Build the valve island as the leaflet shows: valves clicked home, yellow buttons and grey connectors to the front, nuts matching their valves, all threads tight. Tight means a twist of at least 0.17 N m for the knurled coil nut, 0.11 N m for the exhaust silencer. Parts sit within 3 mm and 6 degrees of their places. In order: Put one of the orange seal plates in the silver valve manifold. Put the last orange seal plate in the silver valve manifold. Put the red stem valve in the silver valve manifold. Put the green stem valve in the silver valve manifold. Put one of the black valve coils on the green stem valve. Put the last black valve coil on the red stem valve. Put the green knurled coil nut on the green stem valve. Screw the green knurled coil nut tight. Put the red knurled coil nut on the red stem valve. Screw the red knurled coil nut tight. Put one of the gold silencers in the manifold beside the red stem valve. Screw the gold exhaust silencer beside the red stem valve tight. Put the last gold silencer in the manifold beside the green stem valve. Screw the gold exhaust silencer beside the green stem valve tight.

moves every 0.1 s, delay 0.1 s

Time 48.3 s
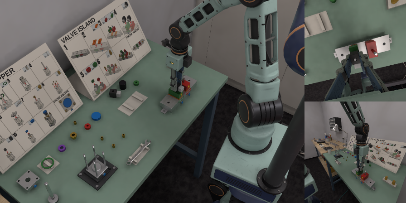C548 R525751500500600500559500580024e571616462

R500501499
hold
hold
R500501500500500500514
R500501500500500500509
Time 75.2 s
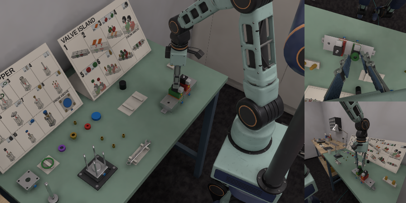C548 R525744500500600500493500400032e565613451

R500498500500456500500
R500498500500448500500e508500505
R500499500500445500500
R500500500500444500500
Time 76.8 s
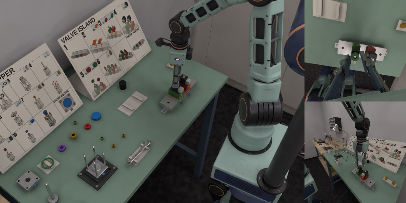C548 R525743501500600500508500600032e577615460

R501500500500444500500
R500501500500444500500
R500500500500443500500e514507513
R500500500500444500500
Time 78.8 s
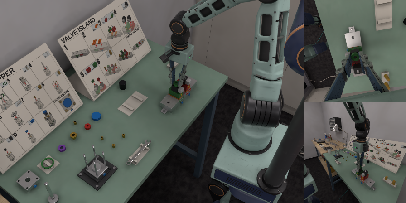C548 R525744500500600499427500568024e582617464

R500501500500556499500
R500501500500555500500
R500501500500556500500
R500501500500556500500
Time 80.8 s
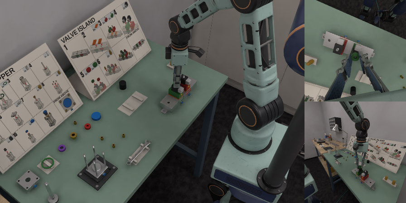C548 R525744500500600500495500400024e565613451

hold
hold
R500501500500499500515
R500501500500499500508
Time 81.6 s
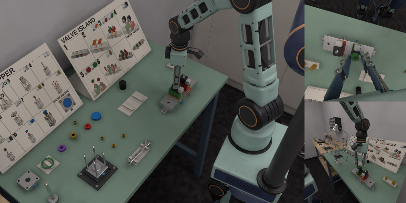C548 R525744500500600500489500401032e564613451

R500498501500462500500
R500499501500452500500e508500505
R499499500500446500500
R500499500500444500500
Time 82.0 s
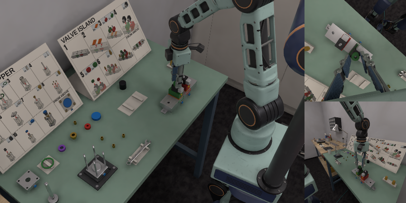C548 R525744501500600500549500413032e567613452

R500500499500444500500
R500500499500445499500
R500500500500444499500
R500500500500444500500e509501507
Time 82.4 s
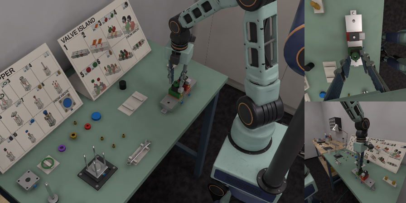C548 R525743500500600500595500469032e569613453

R500500501500444500500
R501500501500444500500
R500501500499444500500
R500501499499444500500
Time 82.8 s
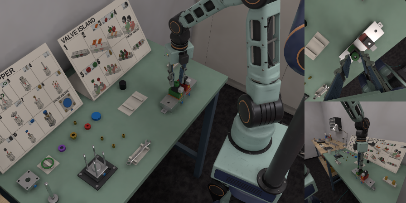C548 R525743501500600500586500551032e572614456

R500500500500444500500
R500500500500444500500e510502508
R500500500500444500500
R500500501500444500500
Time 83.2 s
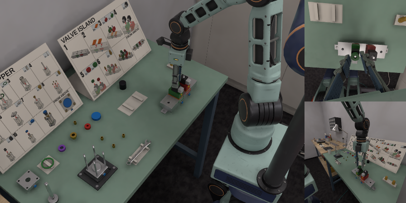C548 R525743500500600499507500600032e577615460

R500500499500444500500
R500500499500444500500e513505511
R500501500500444500500
R500500501500444500500
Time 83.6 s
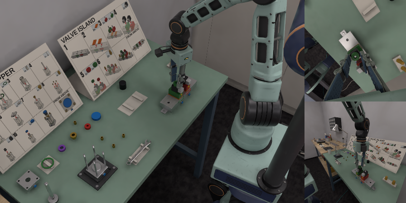C548 R525743500500600500430500572032e582617465

R500500500500443500500
R500501500500444500500e517509516
R500502500500448500500
R500502500500457500500
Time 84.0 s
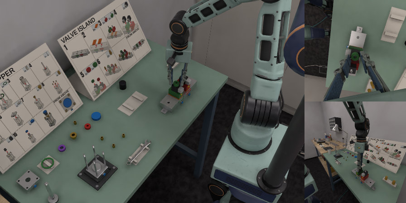C548 R525744500500600500400500494032e589621471

R500501499500471500487
R500501500500487500500
R500500500
hold
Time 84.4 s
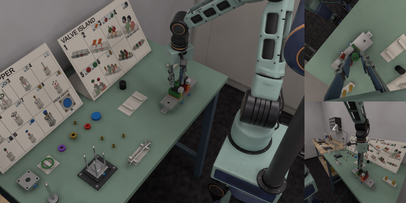C548 R525744500500600500409500460026e591622474

hold
hold
R500500500500509500492
R500500500500523500500
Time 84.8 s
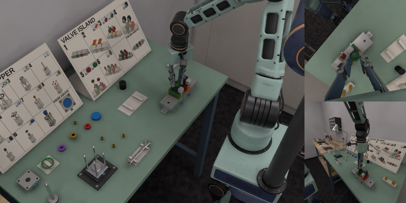C548 R525744500500600500407500464024e590622473

R500500500500537500500
R500500500500548500500
R500500500500555500500
R500500500500556500500e486493487
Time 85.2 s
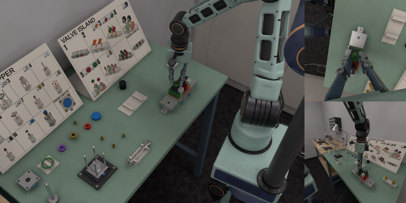C548 R525744500500600499402500521024e586619469

R500500500500556500500
R500500500500556500500
R500500500500556500500
R500500500500555499500
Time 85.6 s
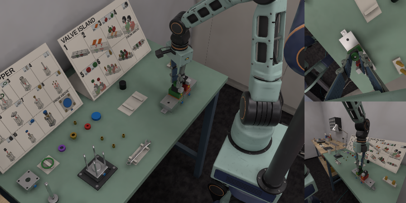C548 R525744500500600499461500592024e579616462

R500500500500556499500
R500500500500556500500e492497493
R500500500500556500500
R500500500500556500500
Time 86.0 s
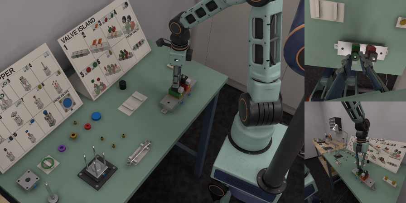C548 R525744500500600499544500590024e574614459

R500500500500556500500
R500500500500556500500
R500500500500556500500
R500500500500556500500
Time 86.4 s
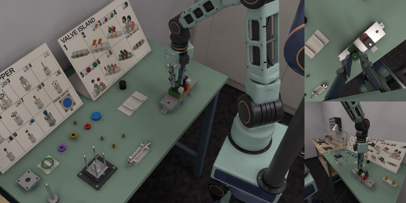C548 R525744500500600500596500527024e570614455

R500500500500557500500e495500496
R500500500500556500500
R500500500500555500500
R500500500500556500500
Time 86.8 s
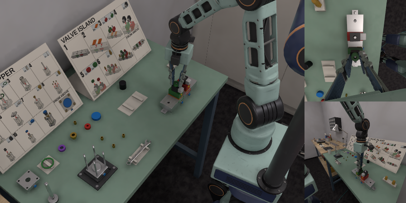C548 R525744500500600500589500454024e569614454

R500500500500557500500
R500500500500557500500
R500500500500552500500
R500500500500543500500
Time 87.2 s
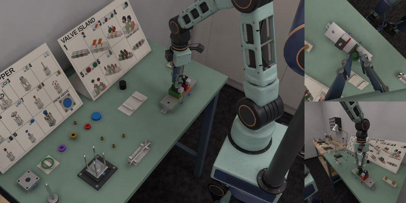C548 R525744500500600500524500403024e565613451

R500500500500530500500
R500499500500514500500
hold
hold
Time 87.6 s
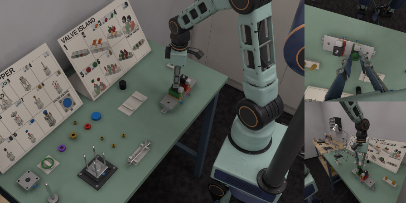C548 R525744500500600500489500401024e564613450

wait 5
R500498500500500500514
R500498500500500500508
hold
hold
R500501500500492500500e503500503
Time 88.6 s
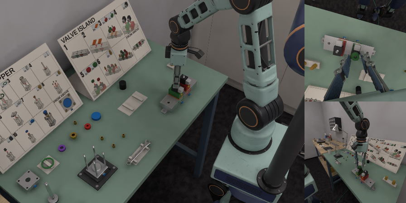C548 R525744500500600500489500401032e564613450

R500500500500478500500
R501499500500464499500
R500499500500453499500
R500499499500447500500
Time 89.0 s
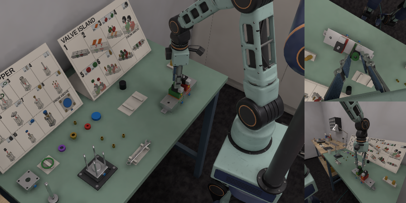C548 R525744500501600500529500404032e566613451

R500500500500445500500
R500500500500445500500
R500500500499444500500e508501507
R500500500499445500500
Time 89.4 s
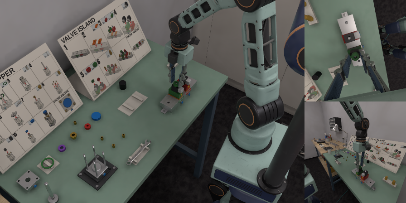C548 R525744500500600500585500447032e568613452

R500500500500445500500
R500500500500445500500
R500500500500445500500
R500500500500445500500e509501507
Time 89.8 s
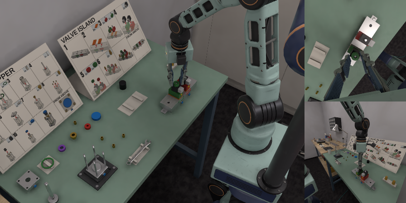C548 R525744500500600500593500538032e571614455

R501500500500445500500
R501500500500445500500
R500500500500445500500
R500500500500445500500
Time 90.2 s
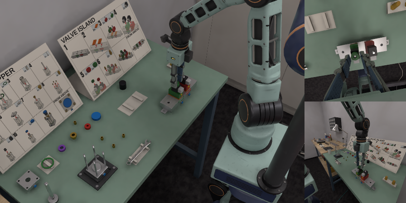C548 R526743500500600500534500594032e575614458

R500500501500444500500e511503509
R500500500500445500500
R500500500500445500500
R500501500500445500500
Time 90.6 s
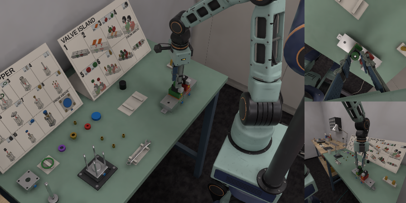C548 R526743500500600499462501593032e578615461

R500502500500446500500e513506513
R500501500500450500500
R500501500500457500500
R499501500500471500484
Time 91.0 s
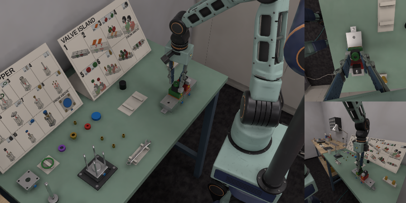C548 R526744500500600499404500529032e584618467

R500501500500487500500
hold
R500500499
hold
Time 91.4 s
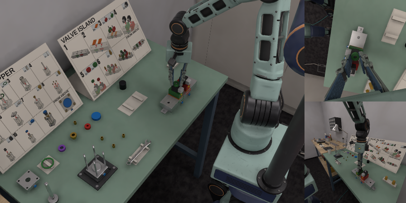C548 R525744501500600500401500510024e585619468

hold
R500500499500509500500
R500500499500523500500
R500500499500537500500
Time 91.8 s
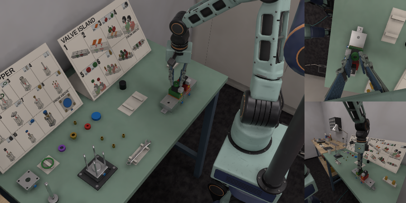C548 R525744501500600500401500516024e585618468

R500500499500549500500
R500500499500555500500
R500500499500556500500e490496491
R500500499500556500500
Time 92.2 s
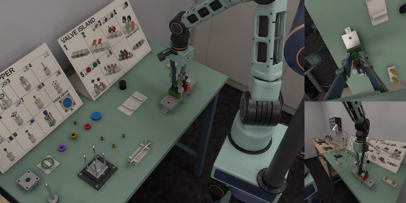C548 R526744500500600499441501581024e579616462

R500500500500557500500
R500500500500557500500
R500500500500556500490
R500500500500555500500
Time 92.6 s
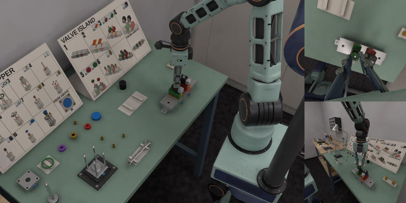C548 R526744500500600500523500597024e574614458

R499500500500556500500
R499500500500556500500
R500500500500556500500e495499497
R500500501500556500500
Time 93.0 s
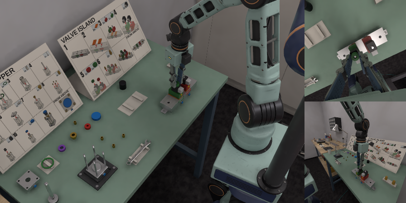C548 R525744500500600500588500547024e571614455

R500500501500556500500
R500500500500556500500
R500500500500556500500
R500500500500555500500
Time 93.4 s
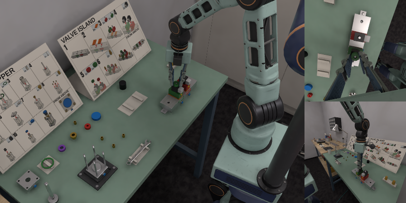C548 R525744500500600500597500474024e568613454

R500500500500554500500
R501500500500545500500
R501500500500534500500
R501500500500525500500
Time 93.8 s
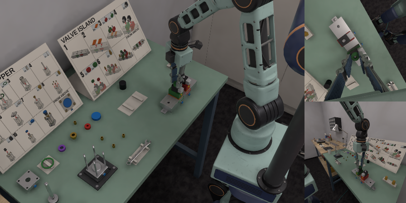C548 R525744500500600500551500414024e566613452

R501500500500522500500
R501500500500521500500
R500500500500520500500
R500500500500515500500e501501500
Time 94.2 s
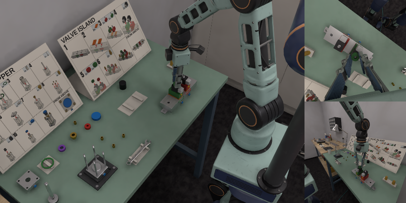C548 R526744500500600500518500402023e564613451

hold
R500500500500502500500
hold
hold
hold
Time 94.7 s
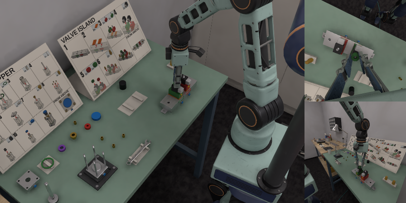C548 R526744500500600500505500400023e565613451

hold
hold
R500501500
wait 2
R500501500500507500500
R500501500500514500500
R500501500500518500500
R500501500500519500500
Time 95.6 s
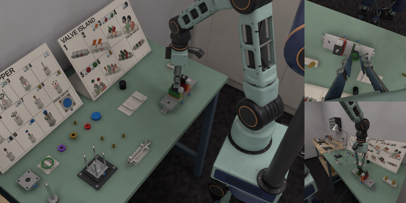C548 R526744500500600500489500401023e564613450

R500501500500519500500
R500501500500517500500
R500501500500510500500
hold
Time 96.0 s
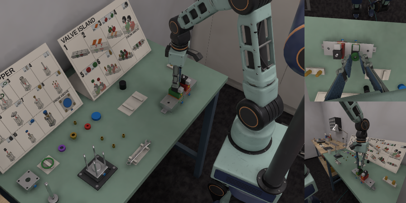C548 R525744500500600500468500405023e563613450

R500501500500502500500
hold
R500501500500501500515
R500501500500501500509
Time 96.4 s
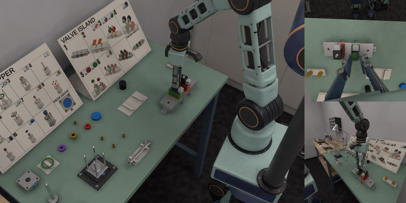C548 R525744500500600500468500405023e563613450

hold
hold
hold
hold
R500493500
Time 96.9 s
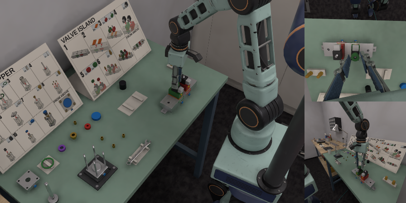C548 R525745500500600500467500406032e563613450

R497486499500498500504
R482485492500493500500
R465489485500487500500
R452495480500481499500
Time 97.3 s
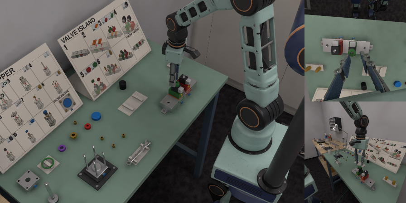C548 R518739497500600500477500403033e563613447

R444501477500477500500
R441506475499475500500
R441508475499474500500e472513512
R442510475500472501500e471515512
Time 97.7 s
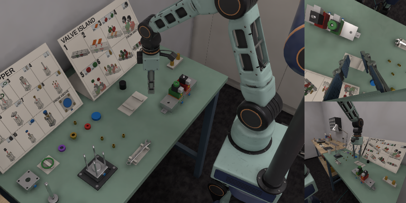C548 R496740488501600500509500400037e555616448

R442511476500472501503e469518510
R442512476500472501500
R442514476500472501500
R443515476500473501500
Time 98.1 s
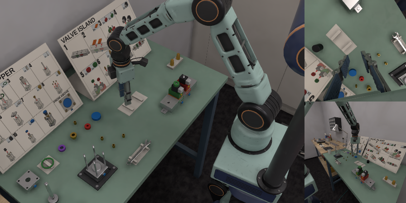C548 R471745477501600500549499413040e540624453

R443517476500473501500
R445519477500475501500
R449521479500478502504
R460521484500483502500
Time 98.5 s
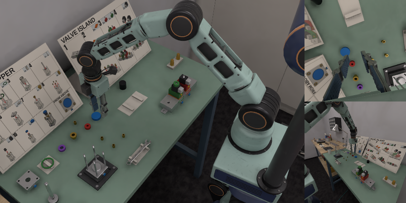C548 R444754465501600500581499442040e519642454

R472519488500488501500
R484515494500492501497
R493511498500496501500e496509504
R498507501
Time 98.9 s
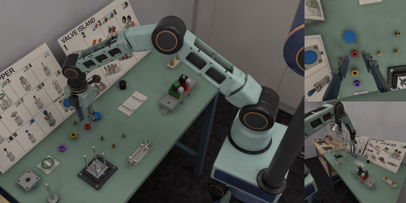C548 R436761462501600500588499453042e513650453

R500504501500500501500
R500501500
hold
hold
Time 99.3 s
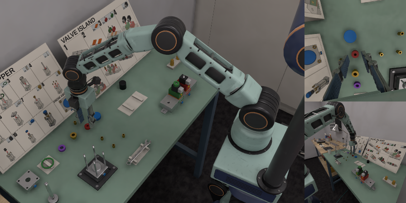C548 R436762462500600500588500453041e513651455

hold
R500506500
R500512500
R500514500
R500511500
